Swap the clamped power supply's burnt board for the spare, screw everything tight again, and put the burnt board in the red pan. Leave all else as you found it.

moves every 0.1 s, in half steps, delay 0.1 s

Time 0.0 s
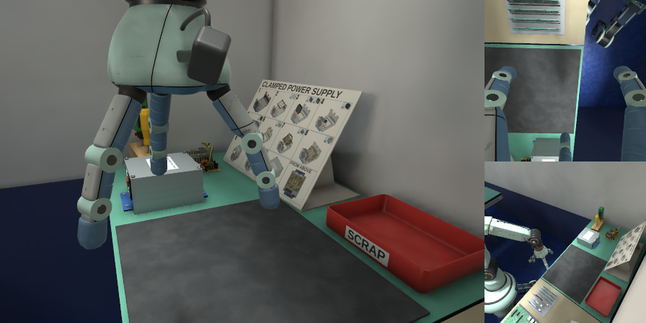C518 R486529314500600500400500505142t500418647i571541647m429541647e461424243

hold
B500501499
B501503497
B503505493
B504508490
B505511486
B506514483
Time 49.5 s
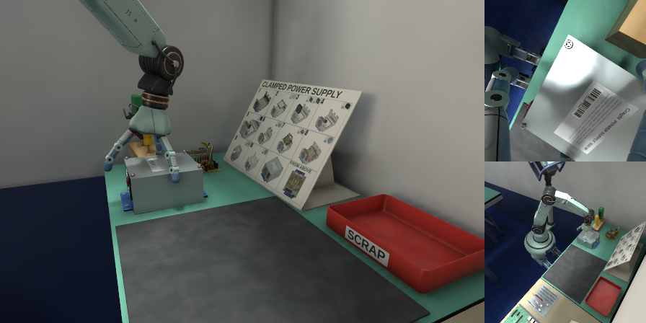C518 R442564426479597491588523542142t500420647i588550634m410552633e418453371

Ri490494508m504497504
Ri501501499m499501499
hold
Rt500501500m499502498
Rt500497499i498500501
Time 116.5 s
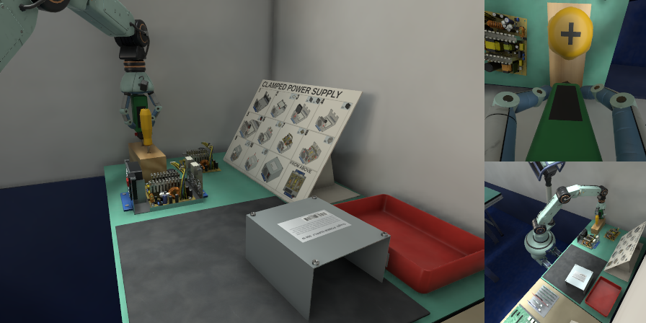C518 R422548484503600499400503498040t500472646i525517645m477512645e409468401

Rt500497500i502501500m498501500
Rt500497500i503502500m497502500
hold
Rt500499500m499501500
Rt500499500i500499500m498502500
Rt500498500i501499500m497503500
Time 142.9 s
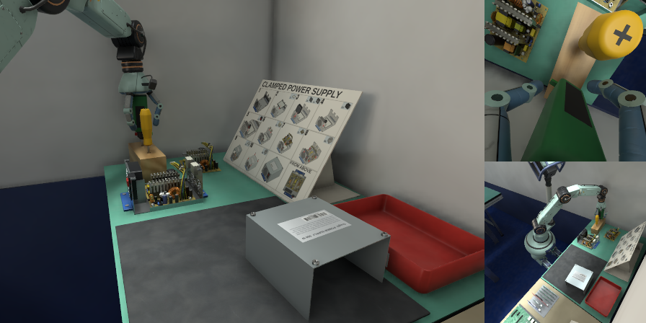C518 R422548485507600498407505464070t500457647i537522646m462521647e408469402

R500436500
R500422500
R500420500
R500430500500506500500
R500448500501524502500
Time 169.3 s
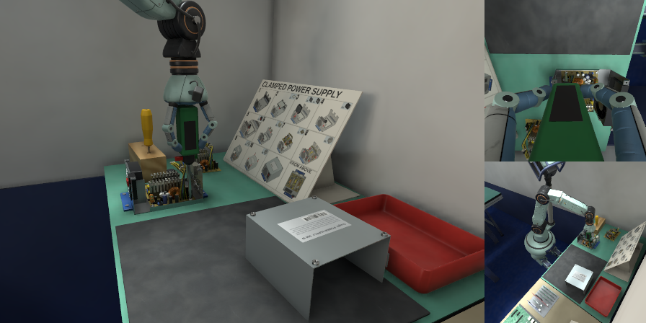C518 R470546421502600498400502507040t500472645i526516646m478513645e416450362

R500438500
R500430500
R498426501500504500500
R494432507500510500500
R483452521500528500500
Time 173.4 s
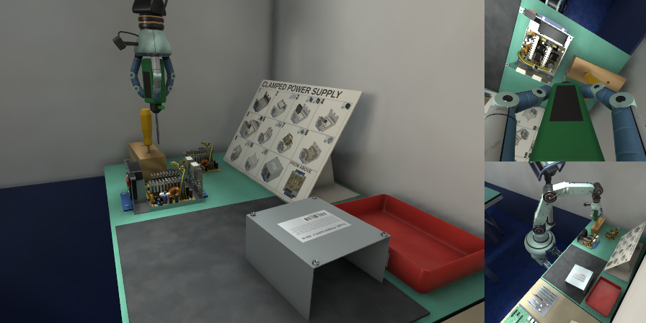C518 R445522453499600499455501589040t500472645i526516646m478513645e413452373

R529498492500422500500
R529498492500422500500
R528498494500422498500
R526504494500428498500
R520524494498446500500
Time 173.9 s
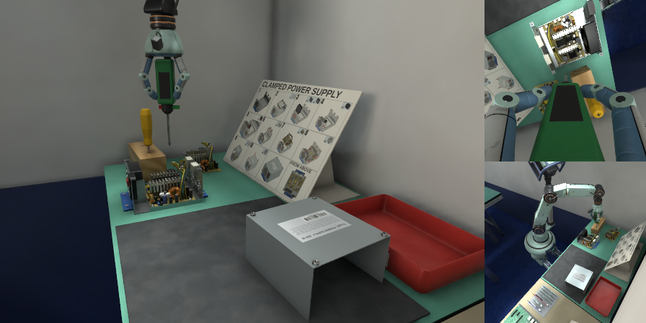C518 R453522451501600499407501536040t500472645i526516646m478513645e415453374

R511546496498464500500
R504562499
R500570498500496500500
R500564498
R500548500
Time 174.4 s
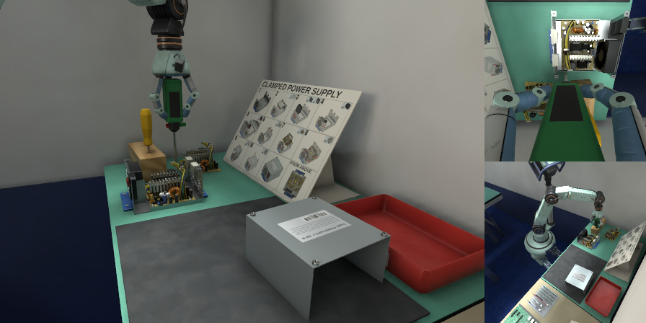C518 R456536450501600498400501508040t500472645i526516646m478513645e417455376

R498526500t500529486i464477476m533482477
hold
hold
hold
R502504500
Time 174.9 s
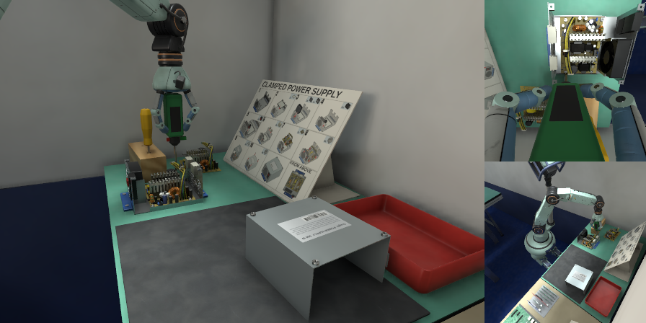C518 R455543450501600498400501508040t500472645i526516646m478514645e418456377

R503508503
R501510502
R500510500
R500510500
R500512500
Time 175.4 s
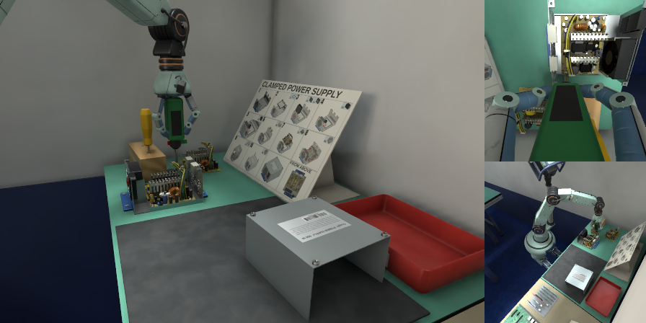C518 R456546451501600498400501508040t500472645i526516646m478514645e418456378

R500512500
R500510500
R500512500
hold
R500512500
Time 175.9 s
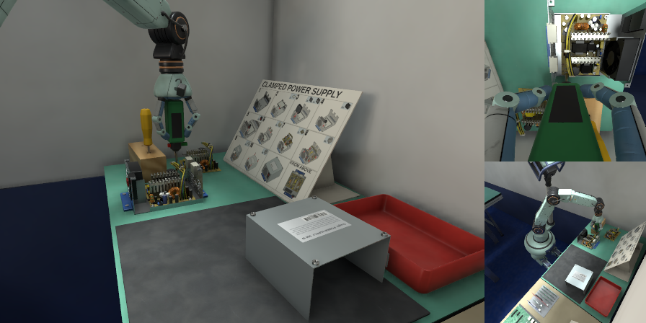C518 R456547451501600498400502508040t500472645i526515646m479514645e419457378

hold
hold
hold
hold
hold
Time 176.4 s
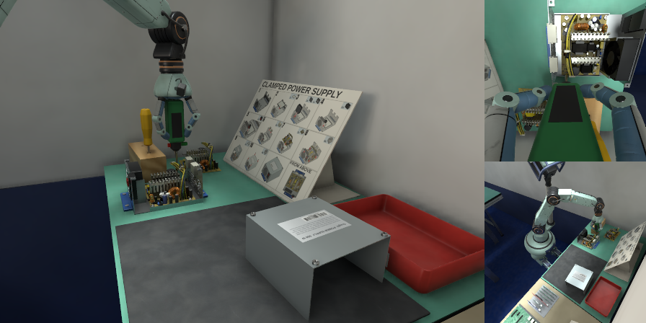C518 R456547451501600498400502508040t500472645i526515646m479514645e419457378

hold
hold
hold
hold
hold
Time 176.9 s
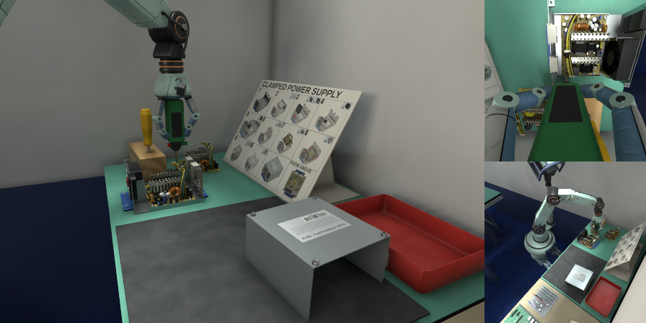C518 R456547451501600498400502508040t500472645i526515646m479514645e419457378

hold
hold
Ri463479477m532480479
R500514500
hold
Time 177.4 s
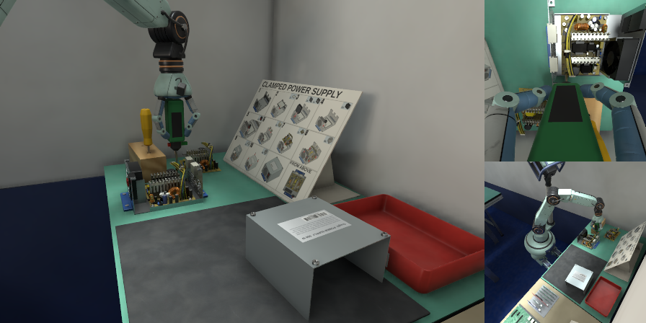C518 R456547451501600498400502508040t500472645i526516646m479513645e419457378

hold
hold
hold
hold
hold
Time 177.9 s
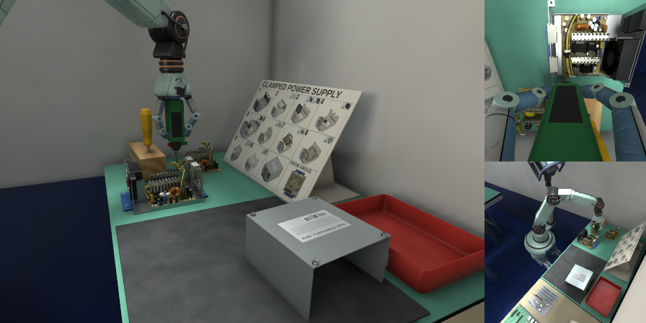C518 R456547451501600498400502508040t500472645i526516646m478513645e419457378

R500506500
R500498500i464477477m533481478
R502496500
R500492500
R496484499
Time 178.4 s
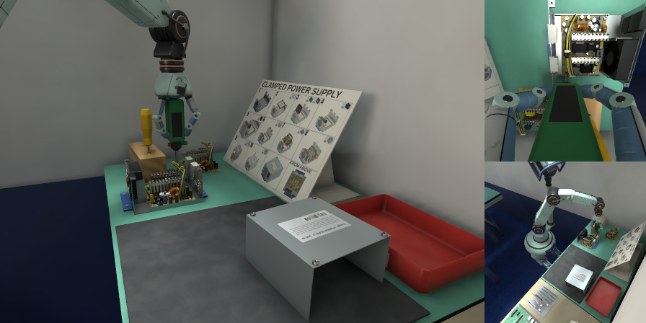C518 R456546451501600498400501508040t500472645i526516646m478513645e419457378

R490478500
R471478499
R450480496
R436488485
R433496470
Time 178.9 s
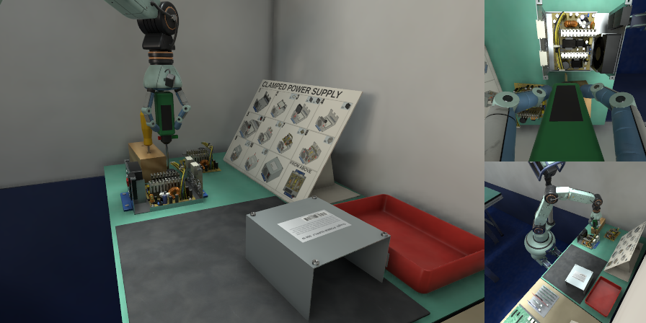C518 R448542450501600498400502508040t500472645i526516646m478513645e416454375

R449504463
R468506463
R485504478m534482477
hold
hold
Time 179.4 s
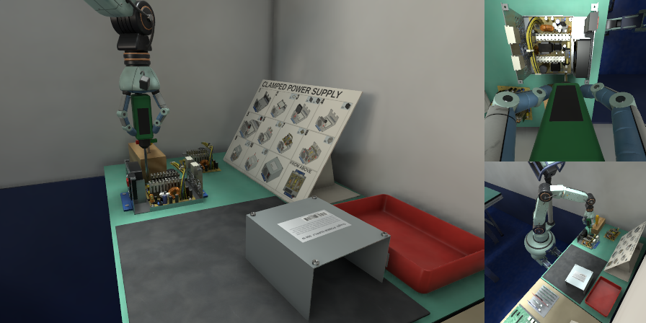C518 R438543442501600498400502508040t500472645i526516646m478514645e411449367

hold
R500504500
R500510500
R500512500
R500510500
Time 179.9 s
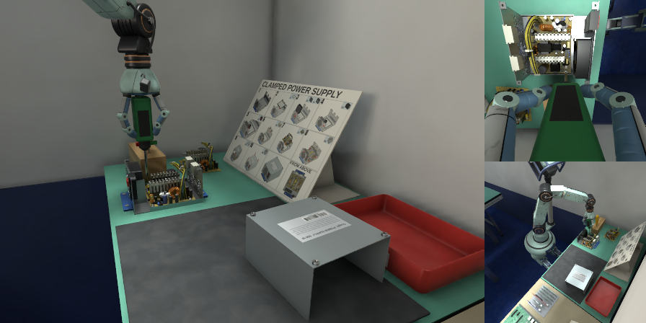C518 R438545442501600498400501508040t500472645i526516646m479514645e411449367

R500510500
R500512500
R500512500
R500510500
R500512500
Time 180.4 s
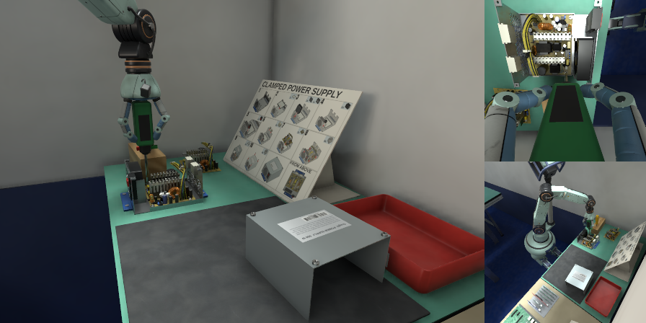C518 R438547442501600498400501508040t500472645i526516646m479514645e411450368

R500514500
hold
hold
hold
hold
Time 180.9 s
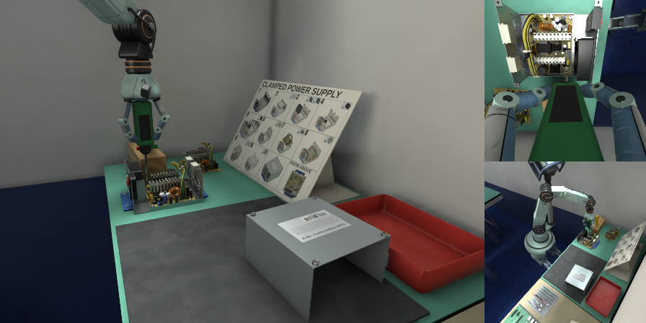C518 R438547442501600498400502508040t500472645i527515646m479514645e411450369

hold
Ri463479476m532480478
hold
hold
hold
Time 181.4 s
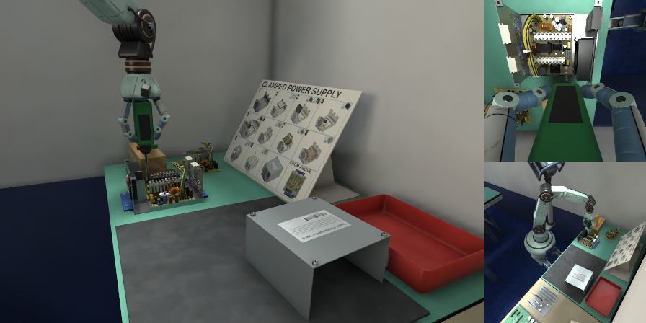C518 R438547442501600498400502508040t500472645i526516645m478513645e411450368

hold
hold
hold
hold
hold
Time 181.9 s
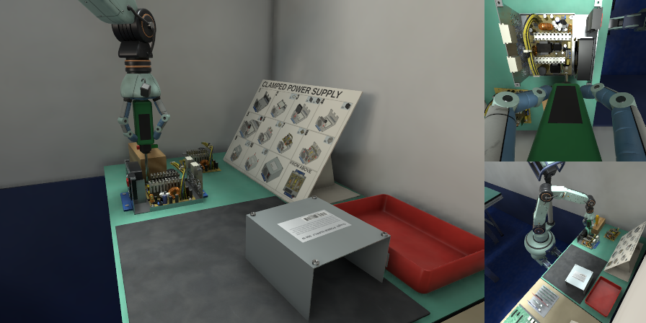C518 R438547442502600498400502508040t500472645i525516645m478513645e411450368

hold
hold
hold
R498516500
hold
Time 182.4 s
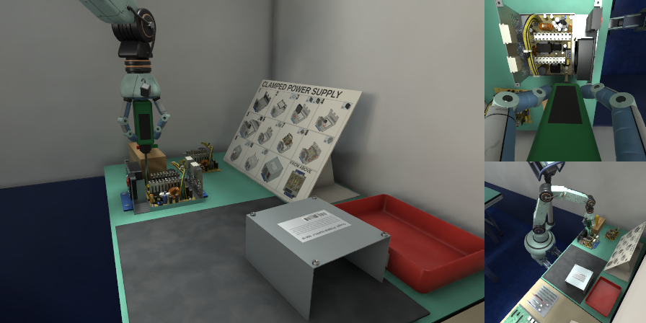C518 R438547442502600498400502508040t500472645i525516645m478513645e411450368

hold
hold
hold
hold
R500514500
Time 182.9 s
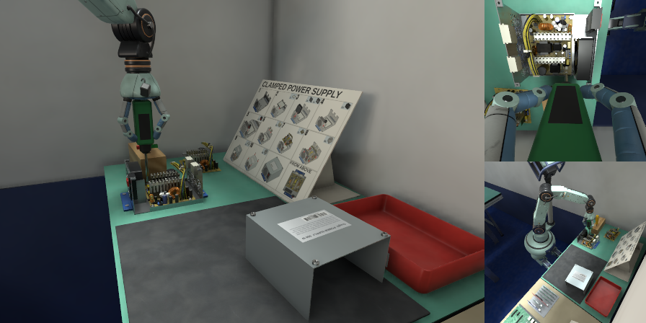C518 R438547442502600498400502508040t500472645i525516645m478513645e411450368

hold
hold
hold
R500506500
R500500500
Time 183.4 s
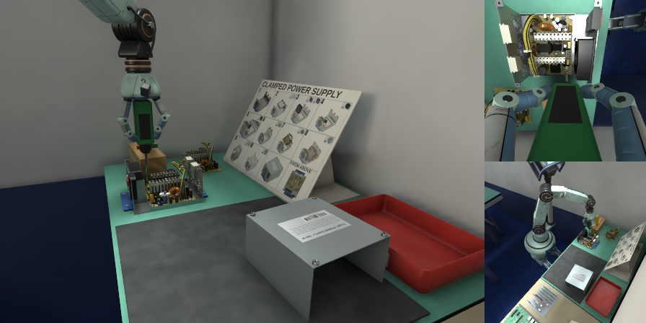C518 R438547442501600498400502508040t500472645i525516645m478513645e411450368

R500496500
R500494500
R500486500
R500472500
R500452500
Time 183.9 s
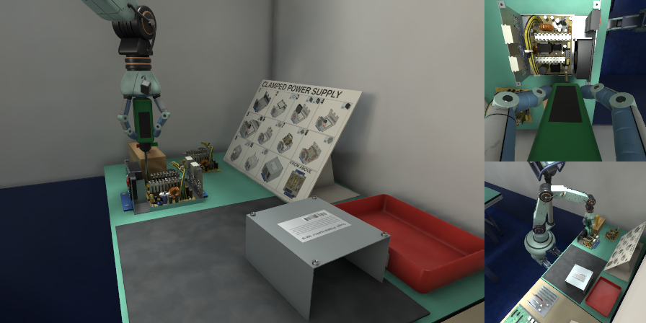C518 R438544442501600498400501508040t500472645i525516645m478513645e411450368

R500434500
R500426500
R501426494
R511438472
R521456447
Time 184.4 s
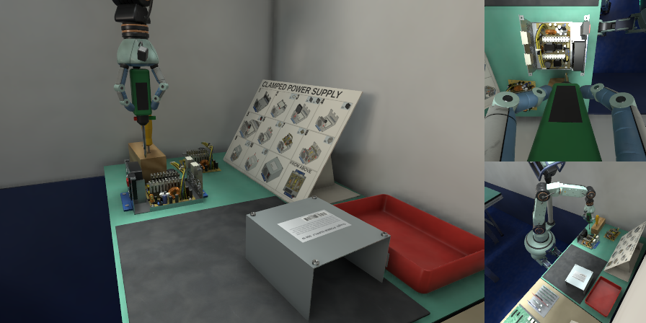C518 R439526441501600498400501508040t500472645i525516645m478513645e409448363

R530476425
R533492413
R536498410
R533502413
R524522436
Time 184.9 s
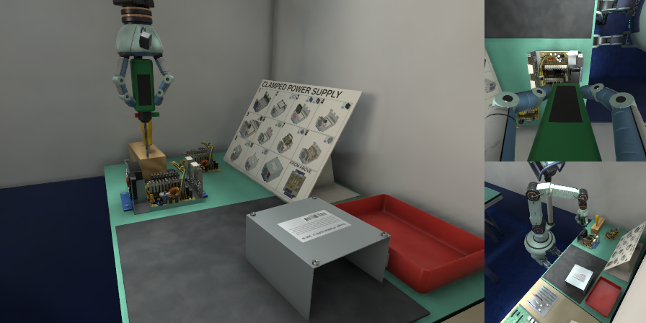C518 R447522419501600499400501508040t500472645i525516645m478513645e404444348

R516546461
R509566481
R503572495
R500562500
R498548500
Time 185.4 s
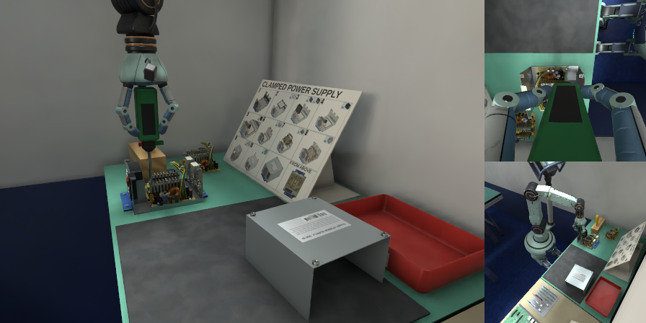C518 R450536412501600498400501508040t500472645i525516645m477513645e403443347

R498528500
R500506500
hold
hold
R499504498i465477477
R497510493502500499500
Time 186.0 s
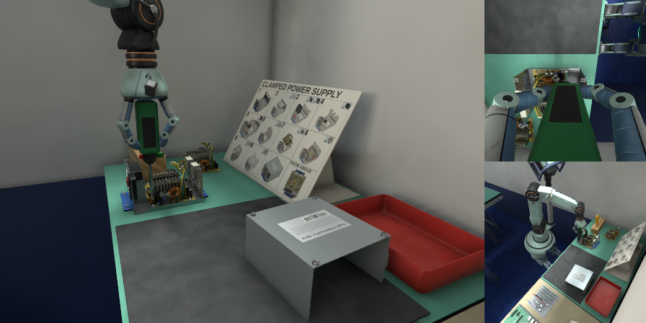C518 R450543412501600498400501508040t500472645i525516645m477513645e404444349

R497510495
R499508498
R500510500
R500512500
R500512500
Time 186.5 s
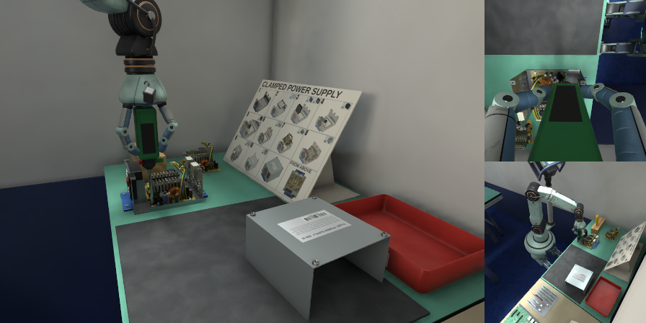C518 R450546411502600499400502508040t500472645i525516646m478513645e404444349

R500510500
R498512500
hold
R500512500
hold
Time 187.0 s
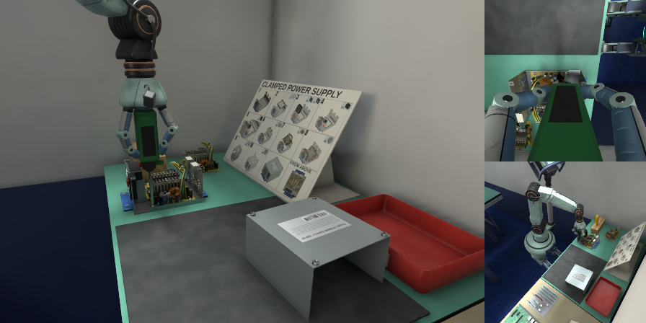C518 R450547411502600499400502508040t500472645i526516646m478513645e404444349

hold
hold
hold
hold
R498514500
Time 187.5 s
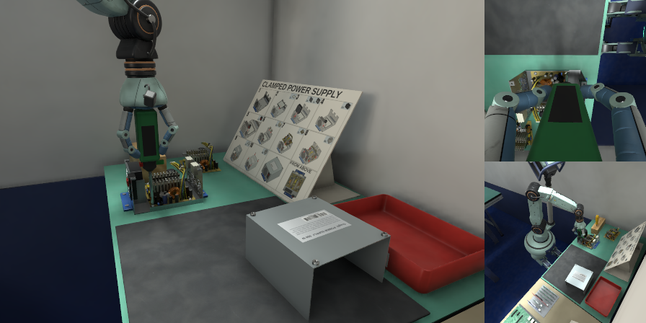C518 R450547411502600499400502508040t500472645i526516645m478513645e405444349

hold
hold
hold
hold
hold
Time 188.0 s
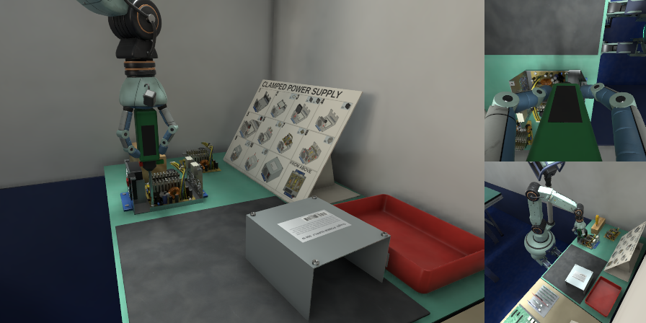C518 R450547411502600499400502508040t500472645i526516645m478513645e404444349

hold
hold
hold
hold
R500516500
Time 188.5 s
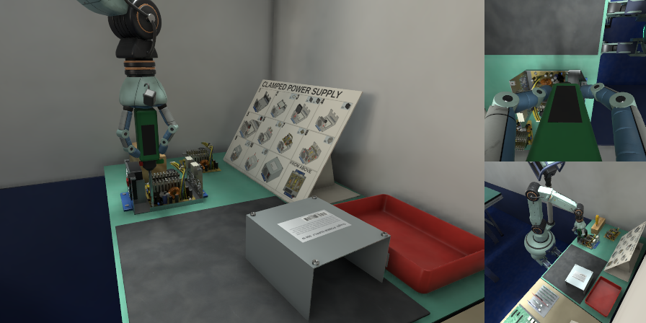C518 R450547411502600499400502508040t500472645i526516645m478513645e404444349

hold
hold
R498514500
hold
hold
